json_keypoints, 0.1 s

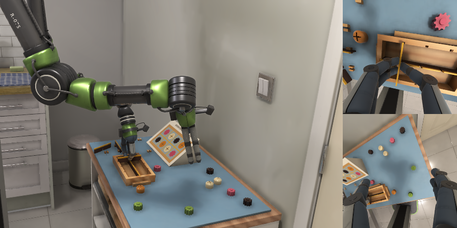R 628 -205 249, 25 23 -94, 0 -97 -24, 126, tips 0 -75 146, 12 74 147, -12 74 147. L 437 108 56, 2 14 -99, 34 -93 -13, 0, tips 0 7 144, 12 -7 146, -12 -8 146. Base. Camera 441 -1228 683, 11 94 -31, 99 -10 5
{"right": {"points": [598.4, -232.5, 361.7, 628.1, -133.7, 266.5, 628.6, -275.5, 231.4], "thumb": [0.0, -74.8, 145.6], "index": [11.5, 73.6, 146.7], "middle": [-11.5, 73.6, 146.7]}, "left": {"points": [434.4, 90.7, 175.2, 440.4, 98.8, 55.2, 433.5, 117.4, 57.8], "thumb": [0.0, 6.7, 144.2], "index": [11.5, -7.2, 146.2], "middle": [-11.5, -8.4, 145.7]}, "base": [0.0, 0.0, 0.000]}

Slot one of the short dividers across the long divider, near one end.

{"right": {"points": [598.4, -232.5, 361.8, 628.1, -133.7, 266.5, 628.6, -275.5, 231.5]}, "left": {"points": [434.3, 90.5, 174.4, 440.2, 98.6, 54.4, 433.4, 117.2, 57.0], "thumb": [0.0, 8.3, 144.2], "index": [11.5, -8.7, 146.2], "middle": [-11.5, -10.0, 145.8]}, "base": [0.0, -0.1, 0.000]}
